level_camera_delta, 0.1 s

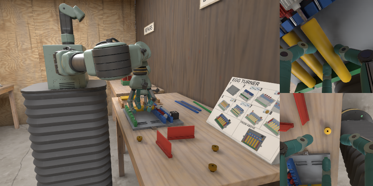R -1 224 730, 0 100 0, -95 0 32, 55, tips 0 -36 147, 31 18 147, -31 18 146. L 19 325 1078, 0 100 0, 23 0 -97, 38, tips 0 24 147, 25 -13 146, -25 -13 146. Base. Camera 387, 0 21 98, 100 2 0

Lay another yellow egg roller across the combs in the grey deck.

R500500500t500500500i500500500m500500500 L500502501500500501485t500491497i499505499m499504500 B500500500
